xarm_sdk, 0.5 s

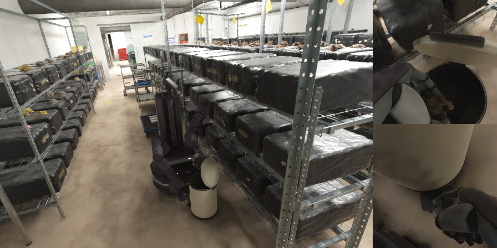R 344 -19 71, -67 42 -61, 73 18 -66, 0, tips 35 89 106, 29 115 142, 5 32 68, -8 30 61, -21 31 56. L 470 79 492, 22 -40 -89, -15 -91 38, 41, tips 15 -12 140, 20 -67 141, 4 -69 141, -13 -62 136, -27 -65 121. Camera 1925 -390 1547, -89 24 -39, 30 95 -8
right.set_servo_cartesian([344.3, -19.2, 71.2, -132.8, -25.3, 79.0])
right.set_gripper_position(0)
right.move_thumb(34.7, 88.9, 105.5)
right.move_index(29.3, 114.8, 142.0)
right.move_middle(5.4, 31.6, 67.5)
right.move_ring(-8.4, 29.6, 61.5)
right.move_little(-21.2, 30.6, 55.9)
left.set_servo_cartesian([470.2, 78.8, 492.0, 157.0, -15.0, -3.1])
left.set_gripper_position(306)
left.move_thumb(15.3, -11.9, 139.7)
left.move_index(20.4, -67.2, 140.9)
left.move_middle(4.4, -68.8, 140.6)
left.move_ring(-12.6, -62.1, 135.7)
left.move_little(-27.5, -64.5, 120.6)

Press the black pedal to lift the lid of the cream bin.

right.set_servo_cartesian([345.9, -20.4, 65.5, -131.8, -23.9, 78.2])
right.move_thumb(34.8, 89.5, 105.4)
right.move_index(24.3, 142.2, 127.0)
right.move_middle(5.5, 31.3, 67.9)
right.move_ring(-8.4, 29.6, 61.4)
right.move_little(-21.5, 30.3, 56.4)
left.set_servo_cartesian([488.0, 76.9, 432.3, 160.2, -14.2, -10.3])
left.set_gripper_position(197)
left.move_thumb(15.2, -20.6, 138.6)
left.move_index(20.1, -62.7, 139.7)
left.move_middle(4.6, -64.4, 139.1)
left.move_ring(-11.9, -60.9, 135.4)
left.move_little(-27.5, -65.1, 120.6)
